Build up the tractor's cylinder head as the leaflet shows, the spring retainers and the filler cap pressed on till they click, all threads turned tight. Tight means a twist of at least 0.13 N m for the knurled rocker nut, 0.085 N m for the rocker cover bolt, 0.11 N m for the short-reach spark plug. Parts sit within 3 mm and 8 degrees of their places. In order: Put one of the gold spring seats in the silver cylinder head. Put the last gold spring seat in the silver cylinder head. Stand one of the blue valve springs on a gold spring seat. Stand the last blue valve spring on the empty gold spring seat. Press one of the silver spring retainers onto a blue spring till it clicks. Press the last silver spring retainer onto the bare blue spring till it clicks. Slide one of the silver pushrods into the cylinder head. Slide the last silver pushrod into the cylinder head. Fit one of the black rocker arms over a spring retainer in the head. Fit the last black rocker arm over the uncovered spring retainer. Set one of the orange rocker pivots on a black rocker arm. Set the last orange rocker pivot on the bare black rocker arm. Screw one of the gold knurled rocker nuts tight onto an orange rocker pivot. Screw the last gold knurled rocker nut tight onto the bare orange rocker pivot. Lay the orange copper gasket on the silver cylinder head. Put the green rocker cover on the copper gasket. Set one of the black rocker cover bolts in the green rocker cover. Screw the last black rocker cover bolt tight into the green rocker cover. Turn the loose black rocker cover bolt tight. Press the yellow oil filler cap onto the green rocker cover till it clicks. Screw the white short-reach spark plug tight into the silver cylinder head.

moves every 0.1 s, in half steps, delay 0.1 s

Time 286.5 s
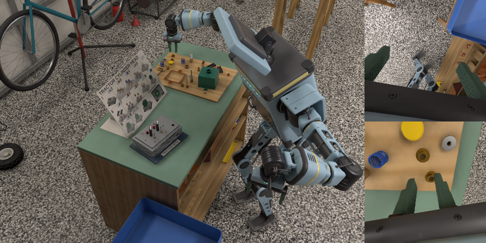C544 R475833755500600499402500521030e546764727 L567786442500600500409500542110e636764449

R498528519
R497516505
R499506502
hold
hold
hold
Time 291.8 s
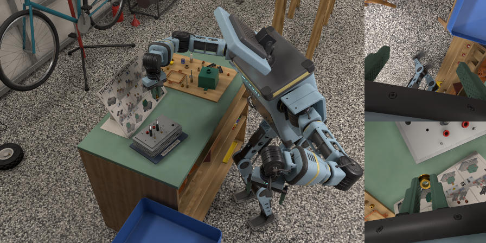C544 R458792591501600500423501437016e489755659 L567786442500600500409500542110e637763449

R490486394500486500500
R492498395500484500500
R491530410499486502500
R493562430499490502500
R494586457499494502500
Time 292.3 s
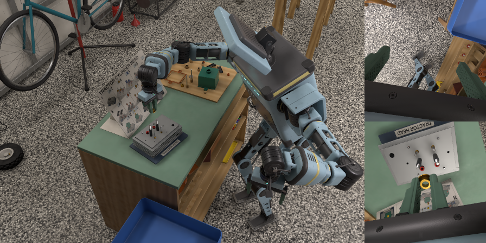C544 R456791563501600500432501427016e490753630 L567786441500600500409500542110e637763449

R497592479e499540488
R498576495
R500550500
R500524500
R500510500
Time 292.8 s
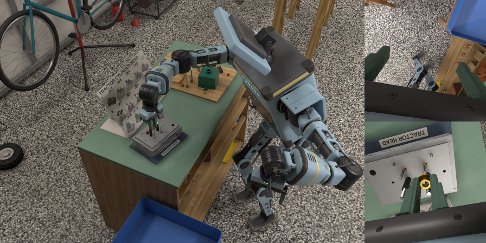C544 R455812557500600500434500425016e490763626 L567786442500600500409500542110e637763449

hold
hold
hold
R500506500
R501512498
R503514499
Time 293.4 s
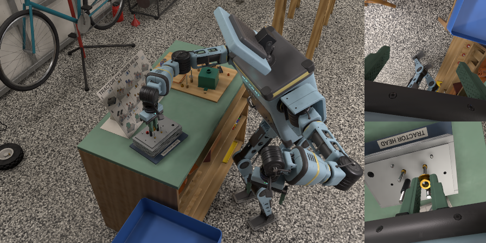C544 R455813557500600500434500425016e490763626 L567786442500600500409500542110e637763449

R503516499
R501524498
R501532498
R500538500
R500538500
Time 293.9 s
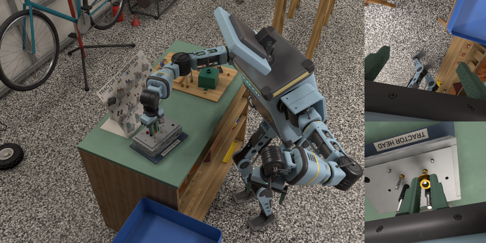C544 R456819557500600500434500425016e491767626 L567786442500600500409500542110e637763449

R500530500
R500520500
R500514500
R500514500
R500510500
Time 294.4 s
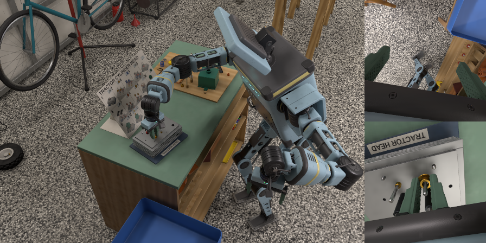C544 R456826557500600500434500425016e491771626 L567786442500600500409500542110e637763449

R499506502
hold
hold
R499500502500500500510
hold
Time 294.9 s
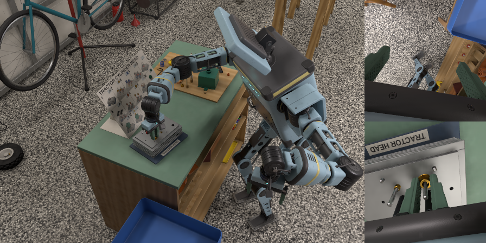C544 R456827557500600500434500425016e491771626 L567786441500600500409500542110e637763449

hold
hold
R501488498
R501466498
R500438500e496462498
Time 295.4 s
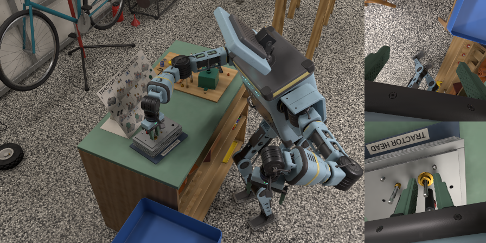C544 R456825557500600500434500425026e491771626 L567786442500600500409500542110e637763449

R501414503e497448501
R501402516500500500503
R504406535
R505428560501502498500
R507462585
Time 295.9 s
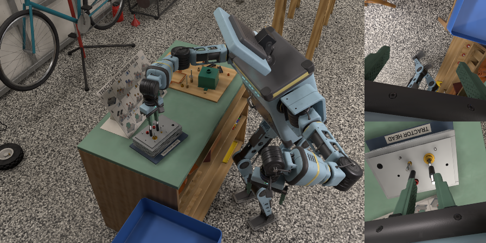C544 R456803562500600500434499425029e490760630 L567786441500600500409500542110e636764449

R507490603500502500500
R509510608500504500500e497508611
R511520609e505510608
R510524606501502498500e513514605
R510524606501502498500e519516602
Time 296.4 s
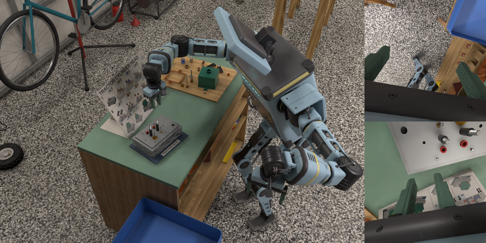C544 R459803592500600500432499427029e489761663 L567786442500600500409500542110e637763449

R510524606501504498500e526514600
R510522606
R509522608500502500500
R509522608500502500500
R509522608502504501500
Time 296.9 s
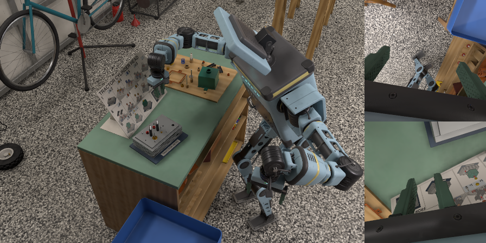C544 R461809618500600499430499428029e496764684 L567786442500600500409500542110e637764449

R509522608
R510524606501502498500
R508522605501504498500
R509522608
R510522606500502500500
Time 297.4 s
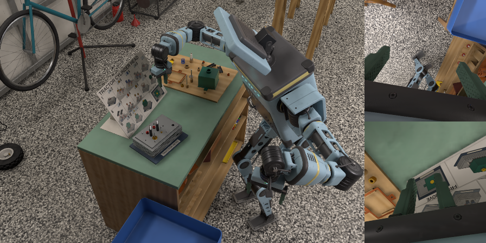C544 R464815650500600500428500431029e514767708 L567786442500600500409500542110e637764449

R510522606500502500500
R508522605500504500500
R509524608500504500500
R509524608
R509522608500502500500
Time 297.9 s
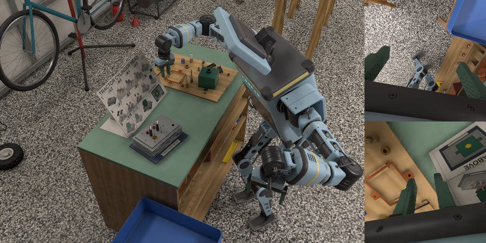C544 R467821679500600500426500432029e532766721 L567786442500600500409500542110e637764449

R510522606500504500500
R510522606e547496522
R509522608502502501500e542498519
R509522608502504501500e537498515
R509520608e530498512
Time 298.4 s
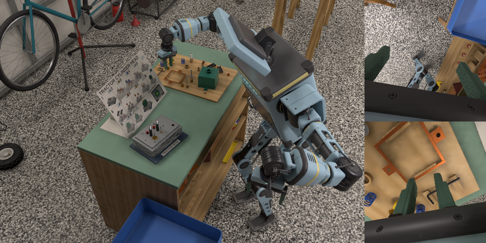C544 R469827705500600500425500434029e542765726 L567786442500600500409500542110e636764449

R510524606500502500500
R510522606500504500500
R510522606
R508520601502502501500
R508520587502502501500
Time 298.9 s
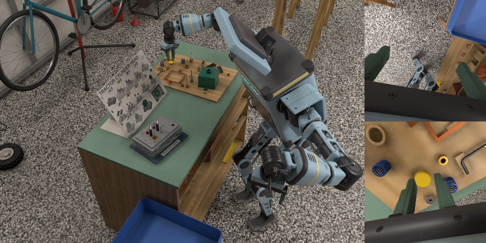C544 R472833734500600500423500436029e547764727 L567786442500600500409500542110e636764449

R506520567
R504526539500502500500
R500522515
hold
R500502500
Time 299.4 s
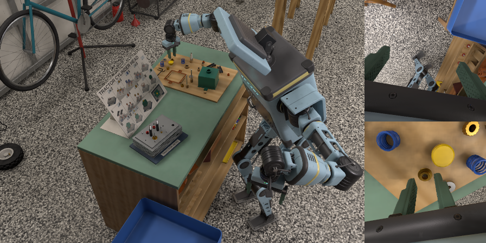C544 R473838746500600500422500437029e545765727 L567786442500600500409500542110e636764449

hold
hold
hold
R500512500
R500524500
R500528500
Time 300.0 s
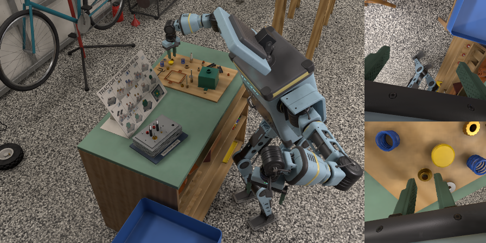C544 R473840746500600500422500437029e545765726 L567786442500600500409500542110e636764449

R500524500
R500514500
hold
hold
R500500500500500500479
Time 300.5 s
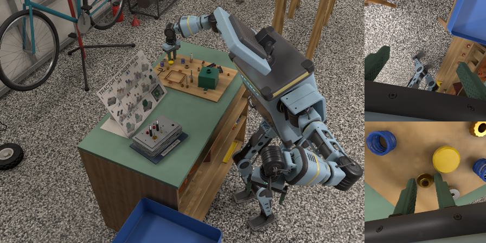C544 R473844746500600500422500437029e544765726 L567786442500600500409500542110e636764449

hold
hold
hold
hold
hold
R498478499
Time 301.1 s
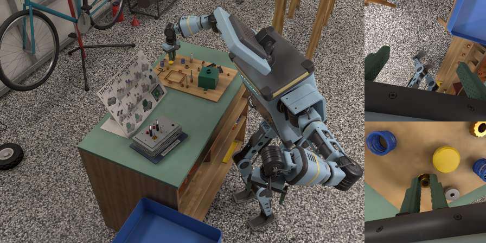C544 R473844746500600500422500437016e544765726 L567786442500600500409500542110e636764449

R499454497
R501428494
R500410485e521496508
R500406467500498500500e519500507
R498414448
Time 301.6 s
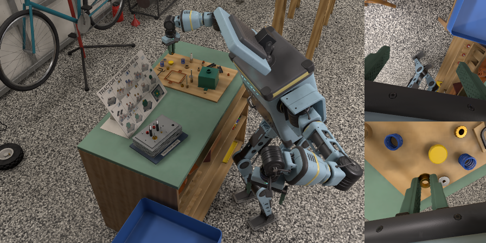C544 R473825742500600500422500437016e549764728 L567786442500600500409500542110e636764449

R496432428
R496450410499498497500
R494466400498496499500
R494480395500496500500
R493488393500496500500
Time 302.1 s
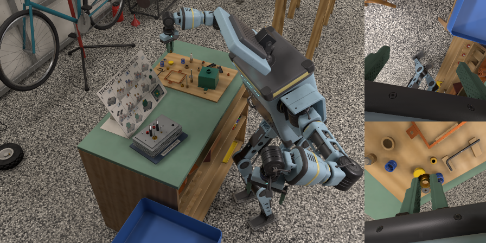C544 R472813721500600500424500435016e549763728 L567786442500600500409500542110e636764449

R495488394
R495488394498496499500
R495488394
R495488394498496499500
R495486394
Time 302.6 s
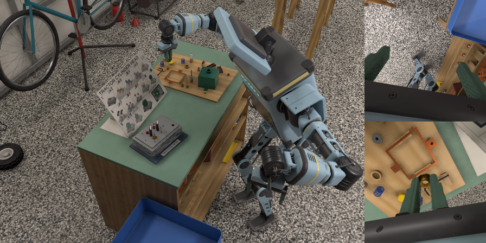C544 R470809693500600500426500433016e541763725 L567786442500600500409500542110e636764449

R495486394500498500500
R495488394500496500500
R493488393
R492488395500496500500e435498459
R495486394
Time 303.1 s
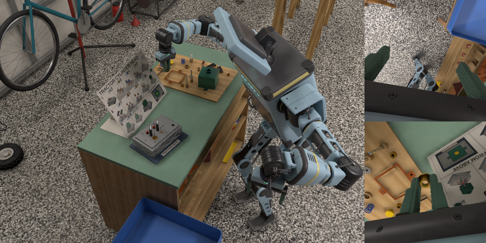C544 R468806664500600500428500431016e526765717 L567786442500600500409500542110e636764449

R495484394500498500500
R495488394498496499500
R494488395
R495488394498496499500
R495488394500496500500e443488423
